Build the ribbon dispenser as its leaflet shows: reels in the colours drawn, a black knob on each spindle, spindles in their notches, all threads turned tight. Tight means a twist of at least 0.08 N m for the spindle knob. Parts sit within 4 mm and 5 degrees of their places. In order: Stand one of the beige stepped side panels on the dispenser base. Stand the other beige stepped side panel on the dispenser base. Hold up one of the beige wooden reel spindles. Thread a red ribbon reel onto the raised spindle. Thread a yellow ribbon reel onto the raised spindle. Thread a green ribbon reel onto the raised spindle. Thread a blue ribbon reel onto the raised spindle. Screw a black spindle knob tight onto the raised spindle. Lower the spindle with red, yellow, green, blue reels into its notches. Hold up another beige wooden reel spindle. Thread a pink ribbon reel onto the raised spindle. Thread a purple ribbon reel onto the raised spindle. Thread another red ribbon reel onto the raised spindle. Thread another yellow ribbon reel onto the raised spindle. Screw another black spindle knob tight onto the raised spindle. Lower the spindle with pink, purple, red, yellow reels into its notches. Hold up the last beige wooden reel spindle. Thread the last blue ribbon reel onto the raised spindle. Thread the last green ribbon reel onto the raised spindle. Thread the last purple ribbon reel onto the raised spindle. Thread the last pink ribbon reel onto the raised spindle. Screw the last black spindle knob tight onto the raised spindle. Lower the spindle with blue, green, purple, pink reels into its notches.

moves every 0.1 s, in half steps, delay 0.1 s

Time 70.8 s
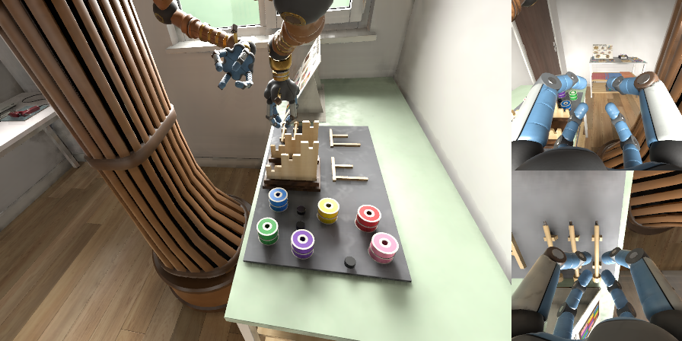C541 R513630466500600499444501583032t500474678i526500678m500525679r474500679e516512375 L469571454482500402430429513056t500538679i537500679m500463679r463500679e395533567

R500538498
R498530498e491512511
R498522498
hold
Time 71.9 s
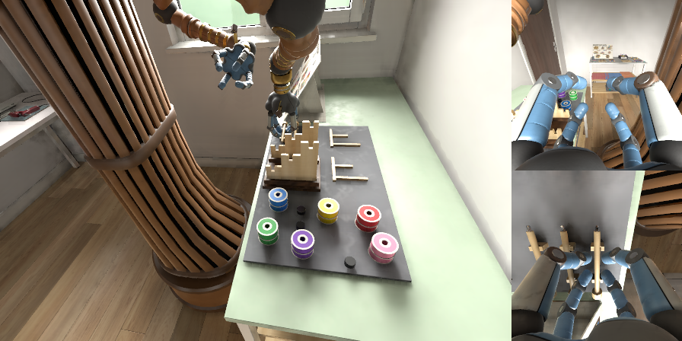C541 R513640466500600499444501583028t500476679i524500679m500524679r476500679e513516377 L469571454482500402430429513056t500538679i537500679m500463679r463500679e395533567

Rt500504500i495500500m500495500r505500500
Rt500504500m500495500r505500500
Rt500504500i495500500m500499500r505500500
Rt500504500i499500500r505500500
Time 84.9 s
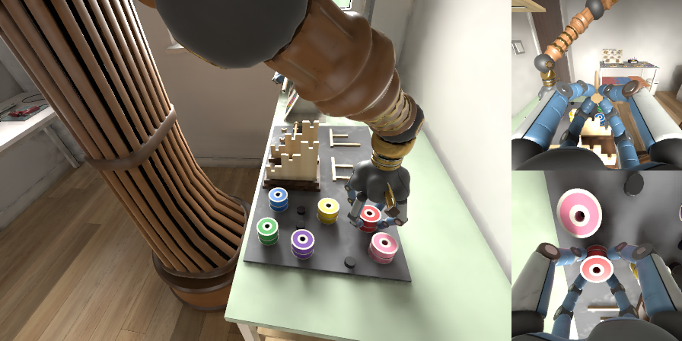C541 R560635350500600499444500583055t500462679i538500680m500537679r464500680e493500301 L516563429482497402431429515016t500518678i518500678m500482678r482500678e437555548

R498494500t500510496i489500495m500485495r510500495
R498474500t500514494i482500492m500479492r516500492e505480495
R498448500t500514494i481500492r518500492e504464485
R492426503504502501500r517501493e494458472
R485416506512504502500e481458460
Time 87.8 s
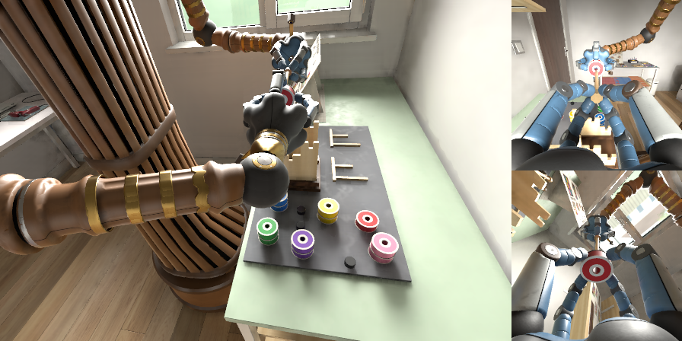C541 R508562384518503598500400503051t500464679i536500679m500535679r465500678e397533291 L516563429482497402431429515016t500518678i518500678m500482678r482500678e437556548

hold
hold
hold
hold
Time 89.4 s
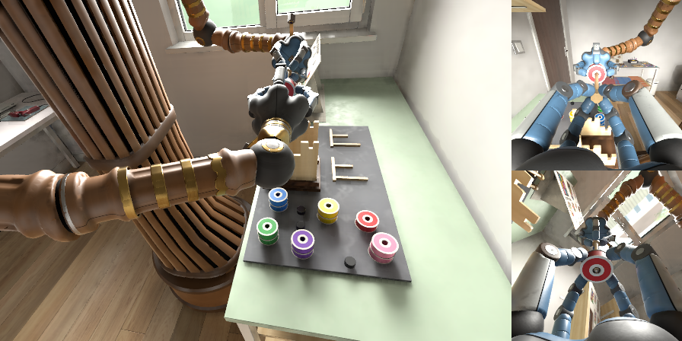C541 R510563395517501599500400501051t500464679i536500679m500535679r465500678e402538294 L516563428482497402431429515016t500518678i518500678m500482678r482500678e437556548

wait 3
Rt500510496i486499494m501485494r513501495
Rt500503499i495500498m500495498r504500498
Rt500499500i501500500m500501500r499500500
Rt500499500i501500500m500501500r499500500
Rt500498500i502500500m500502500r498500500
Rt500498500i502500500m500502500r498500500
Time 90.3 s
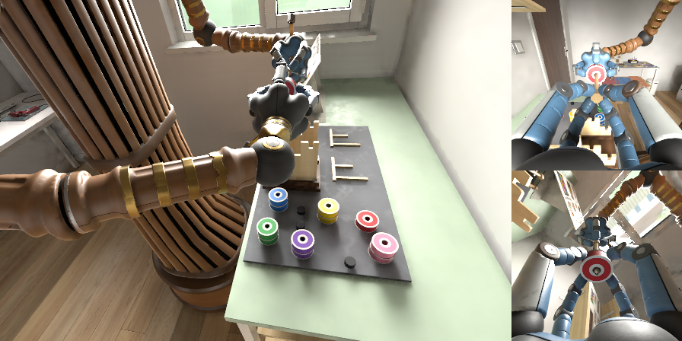C541 R510563395517501599500400501055t500462679i538500679m500537680r463500679e401538294 L516563428482497402431429515016t500518678i518500678m500482678r482500678e437556548

Rt500495500i505500500m500507500r495500500
Rt500490500i510500500m500512500r489500500
Rt500488499i512500499m500513499r488500500
Rt500492499
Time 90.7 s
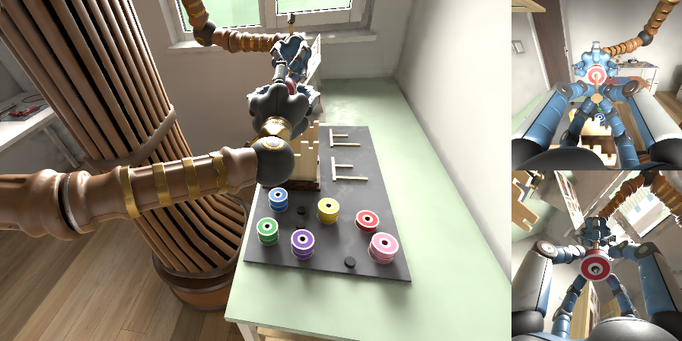C541 R510563395517501599500400501071t500454679i545500679m500545680r456500679e401538294 L516563428482498402431429515016t500518678i518500678m500482678r482500678e437556548

Ri505500500
Rt500499500r498500500
R496498499
R493498477e495488491
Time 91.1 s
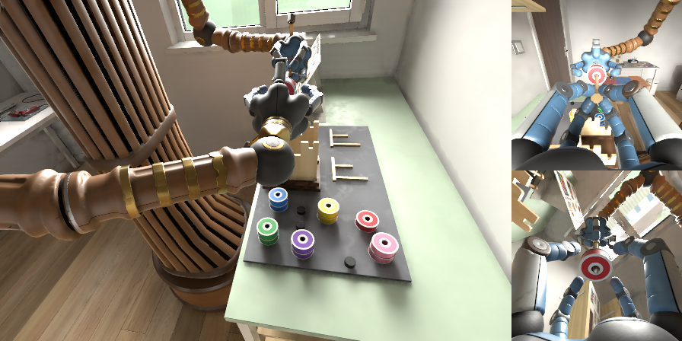C541 R510563395517501599500400501084t500448678i552500679m500552679r449500679e401538294 L516563428482498402431429515016t500518678i518500678m500482678r482500678e437556548

R489500449498500500500e488480483
R493508430492498499500e492470473
R498516426482496498500e509460461
R513528444467492498500
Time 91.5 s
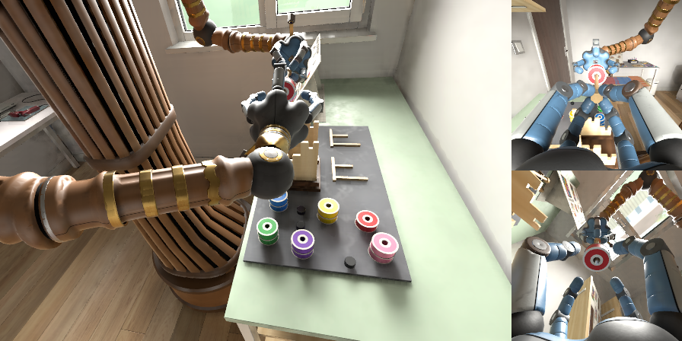C541 R508564383516506599500400506084t500448678i552500679m500552679r449500679e400531288 L515563428482498402431429515016t500518678i518500678m500482678r482500678e437556548

R524540469456490500500
R530544482451490498500
R530544482451490496500e582424445
R528544482449490499500
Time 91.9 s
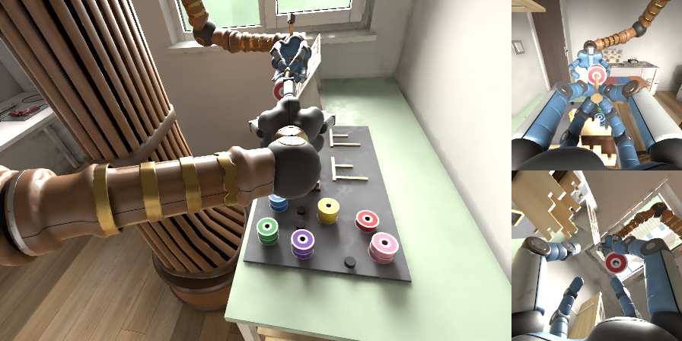C541 R514574375509537593497407537084t500448678i552500679m500552679r449500679e415517276 L516563428482498402431429515016t500518678i518500678m500482678r482500678e437556548

R528542482449492499500
R528542482451492496500
R528544482451490496500e608414480
R528546484449490497500
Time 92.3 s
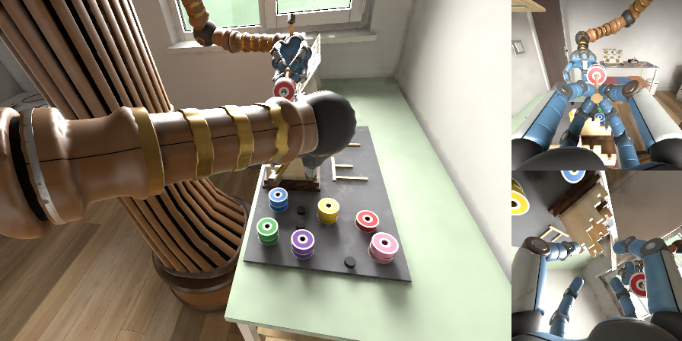C541 R520586370504568574492427568084t500448678i552500679m500552679r449500679e436499269 L515563428482498402431429515016t500518678i518500678m500482678r482500678e437555548

R528546484449490499500
R528544484449490499500
R528544484449490497500
R528546484449490497500
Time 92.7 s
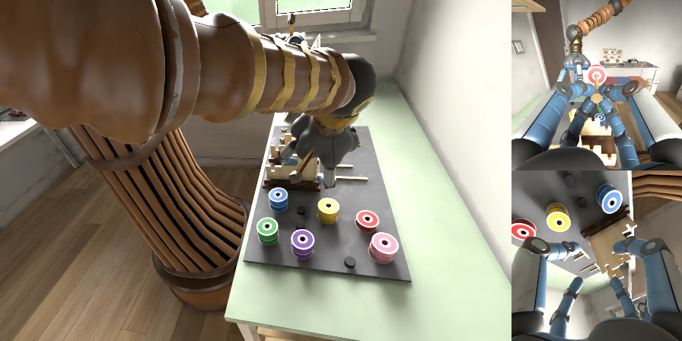C541 R527597365500590544485457589084t500448678i552500679m500552679r449500679e462484273 L516563428482498402431429515016t500518678i518500678m500482678r482500678e437555548

R528550484449490497500e616472555
R528562484451490496500e612492568 Lm501522487
R524572487455492498500
R513574490469496498500
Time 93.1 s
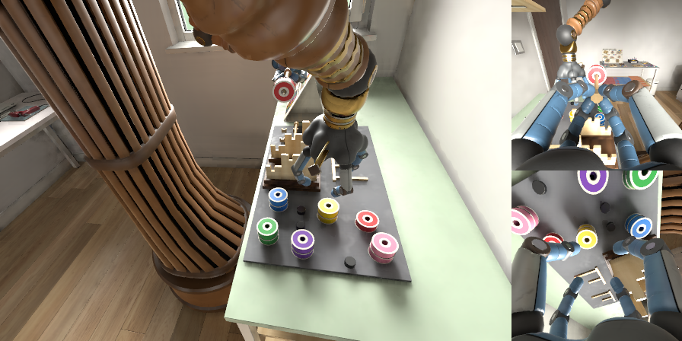C541 R534610360500600510476491597084t500448678i552500679m500552679r449500679e485483286 L516563429482498402431429515016t500518678i518500678m500482678r482500678e437555548

R499568496486498498500
R494540497
hold
hold
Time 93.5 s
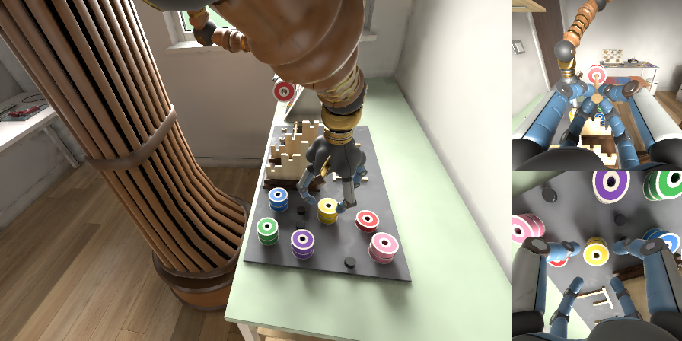C541 R535622359500600500475500597084t500448678i552500679m500552679r449500679e487489290 L516563429482498402431429515016t500518678i518500678m500482678r482500678e437555548

hold
R500522502t500502500i497500500m500498500r502500500
R500544500t500504500i495500500m500495500r505500500
R498546500e506530517
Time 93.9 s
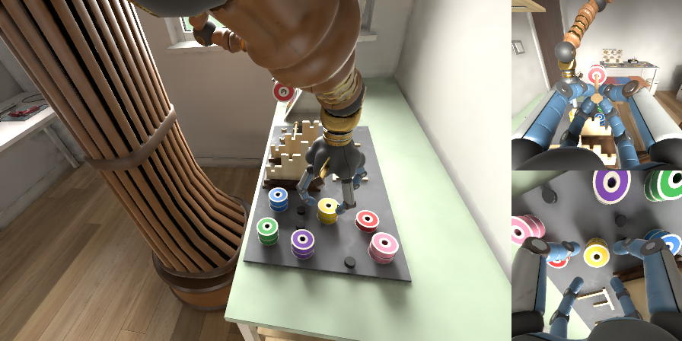C541 R535625359500600500475500597082t500449678i550500679m500551679r449500679e487492292 L515563429482498402431429515016t500518678i518500678m500482678r482500678e437555548

R498538500500500500500t500504500i495500500m500496500r505500500
R496530501t500504500i495500500m500496500r505500500e497528510
R498520500t500504500i495500500m500496500r505500500e489530506
R498510500t500504500i495500500m500496500r505500500e490520501
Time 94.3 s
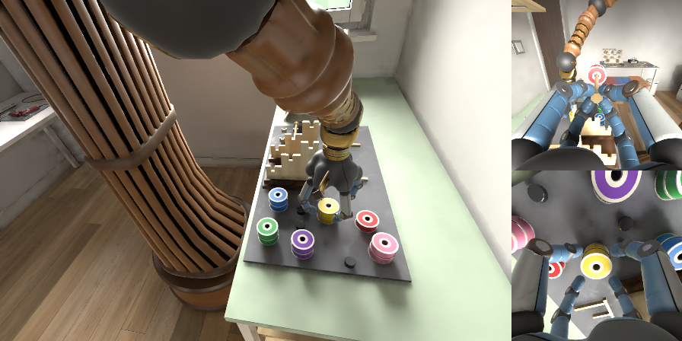C541 R535633359500600500475500597072t500454678i544500679m500546679r456500679e487498294 L516563429482498402431429515016t500518678i518500678m500482678r482500678e437555548

Rt500504500i495500500m500496500r505500500
Rt500504500i495500500m500496500r505500500
Rt500504500i495500500m500496500r505500500
Rt500504500i495500500m500496500r505500500
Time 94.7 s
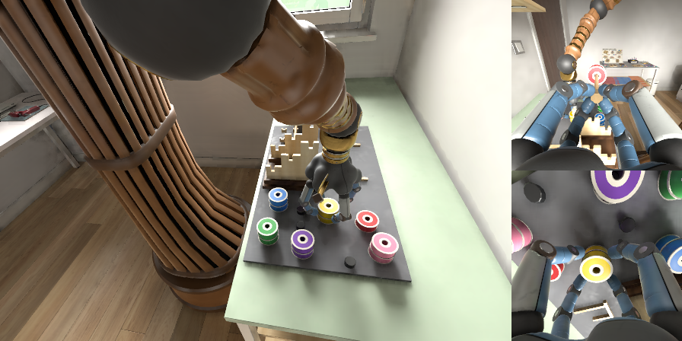C541 R535634359500600500475500597062t500459678i539500679m500541679r461500679e486499294 L516563429482498402431429515016t500518678i518500678m500482678r482500678e437555548

Rt500504500i499500500m500496500r500501500
Rt500504501m500496501
R498496500t500499500m500495500
R498474500t500503498i492500497m500494497r509500497e489502491
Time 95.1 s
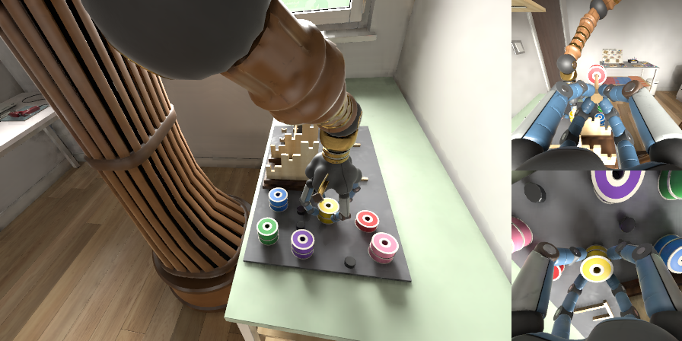C541 R535634359500600500475500597056t500463679i538500679m500538680r461500679e486499294 L516563429482498402431429515016t500518678i518500678m500482678r482500678e437555548

R498448502t500508496i485500494m500488494r515500495
R494424503506502499500t500513494i480501492m500484492r520500492
R488412504514504500500
R480414505527506503500i482500493r518500493
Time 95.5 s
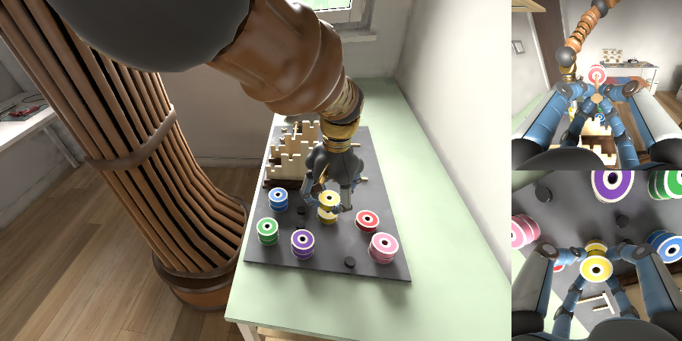C541 R535622359501600503476498597053t500463678i536500678m500536678r464500678e481492286 L516563429482497402431429515016t500518678i518500678m500482678r482500678e437555548

R473422508541508503500t500511496
R469432510547510502500m501485494
R467440510549510502500e401508452
R467446512549510504500e398520461
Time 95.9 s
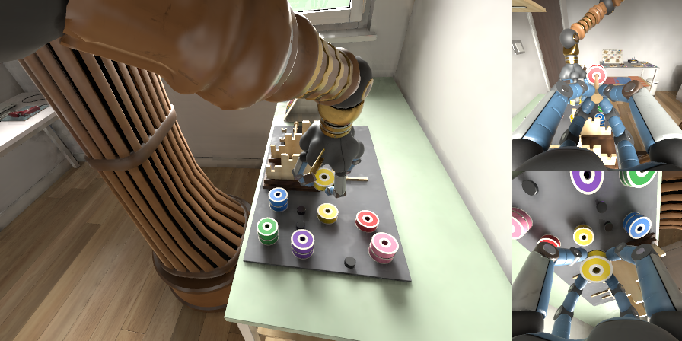C541 R529605362500595531482470594053t500463678i536500678m499536678r464500679e461489274 L515563428482498402431429515016t500518678i518500678m500482678r482500678e437555548

R469446512549510504500e391538472
R469446512551510501500e389552484
R470446514551510501500
R468446514549510502500
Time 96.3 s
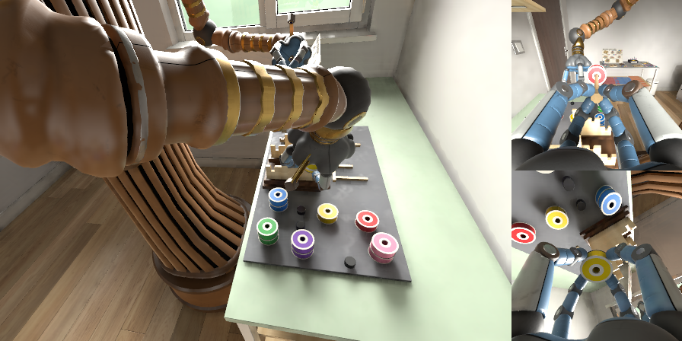C541 R522593366503578562490438578053t500463678i536500678m500536678r464500679e437498269 L516563428482498402431429515016t500518678i518500678m500482678r482500678e437555548

R468448514549510502500
R470448514549510502500i483499493m502485494r518499493e405574529
R470448516551510501500e421560528
R468448516551510501500e428558534
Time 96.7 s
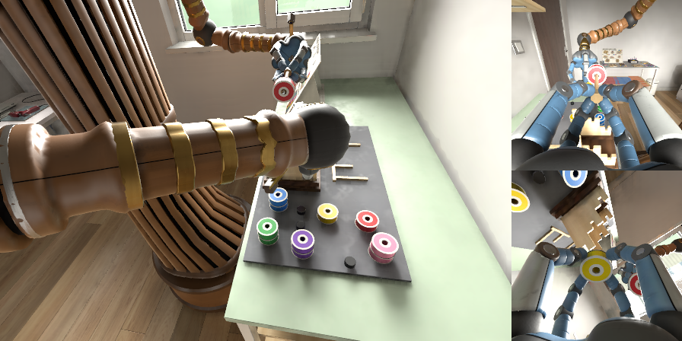C541 R515580369508552585495415552053t500463678i536500678m500536678r464500678e416512274 L515563428482498402431429515016t500518678i518500678m500482678r482500678e437555548

R468450518549510504500e427566544
R468450520549510502500e430570551
R469450524547510502500e439566554
R479458537538508501500e460556550
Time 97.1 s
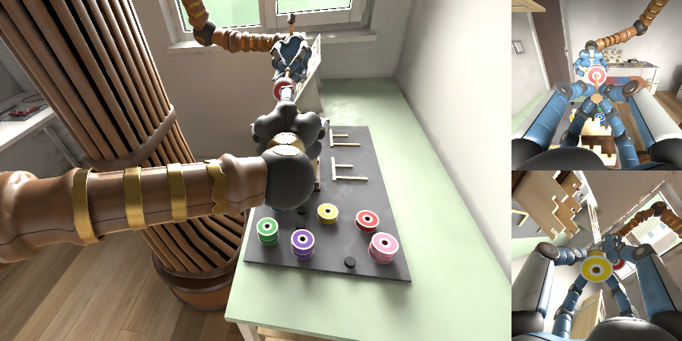C541 R509568373515519597500402519053t500463678i536500678m500536678r464500679e400525284 L515563428482498402431429515016t500518678i518500678m500482678r482500678e437556548

R488472550528504500500
R498486549516502500500
R503496540
R503500522
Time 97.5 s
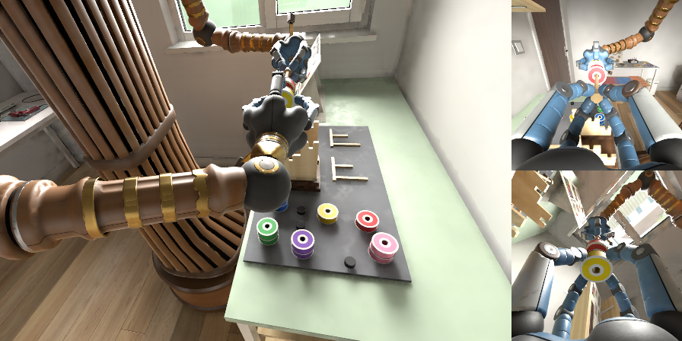C541 R507562383518502598500400502053t500463678i536500678m500536678r464500679e398533290 L516563428482498402431429515016t500518678i518500678m500482678r482500678e437556548

R499500508
hold
hold
R497500506
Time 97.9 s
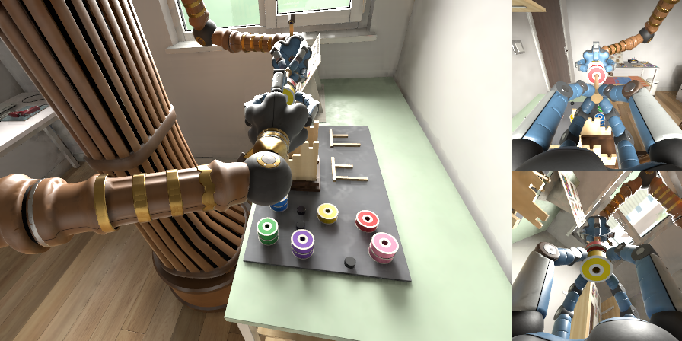C541 R508563385518502598500400502053t500463678i536500678m500536678r464500679e398533291 L515563428482498402431429515016t500518678i518500678m500482678r482500678e437556548

R498502512500502500500 Li476499485r522497486
R498500516
R500498516
R500500518t500512495i483498493e508502501
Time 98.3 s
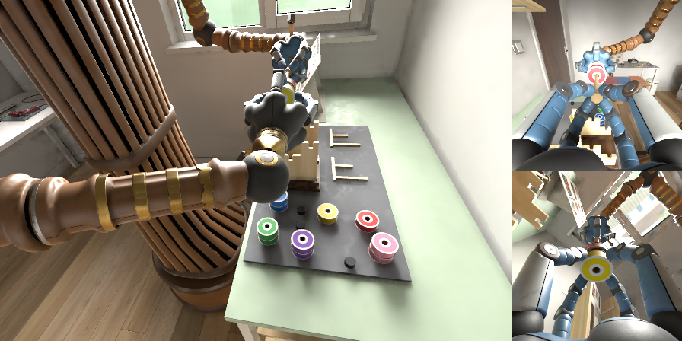C541 R508563387519502598501400502053t500463678i536500678m500536678r464500679e398534292 L516563428482498402431429515016t500518678i518500678m500482678r482500678e437556548

R501500520e508502501
R501498522e508506503
R503498524e511508505
R504498528e511508505
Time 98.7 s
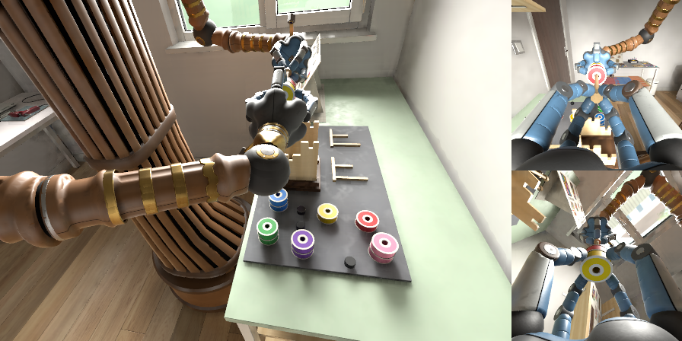C541 R509563391518502598501400502053t500463678i536499678m500536678r464500678e400535292 L515563428482498402431429515016t500518678i518500678m500482678r482500678e437556548

R502498528e511506505
R500500516e506504503
R499500506e502502500
Rm502485494r518498493e502500500
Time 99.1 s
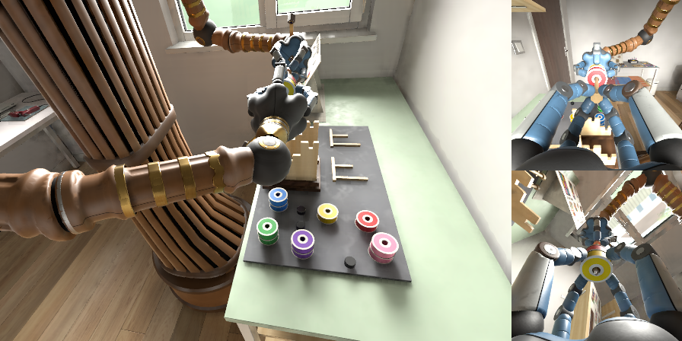C541 R509563396519502598501400502053t500463678i536499678m500536678r464500678e401536293 L516563429482498402431429515016t500518678i518500678m500482678r482500678e437556548

hold
Rt500509496i487499495m502489495r513498494
Rt500503499i495500499m500496499r505500499
Rt500499500i501500500m500501500r499500500
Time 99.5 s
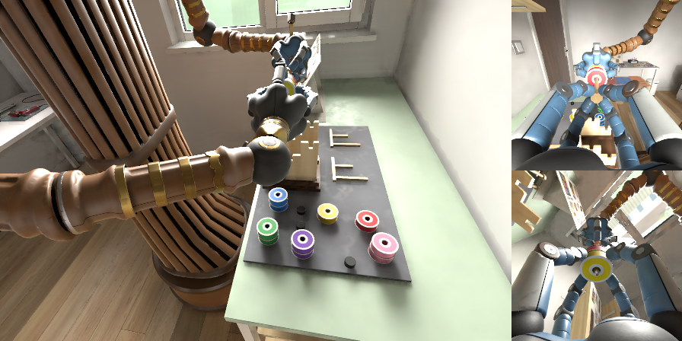C541 R509563396519502598501400502054t500462678i537499679m500536678r463500679e401536293 L516563428482498402431429515016t500518678i518500678m500482678r482500678e437555548

Rt500499500i501500500m500502500r499500500
Rt500499500i502500500m500502500r498500500
Rt500498500i502500500m500502500r498500500
Rt500494500i507500500m500506500r493500500
Rt500489500i512500500m500512500r488500500
Rt500490500i511501500m500512500r489500500
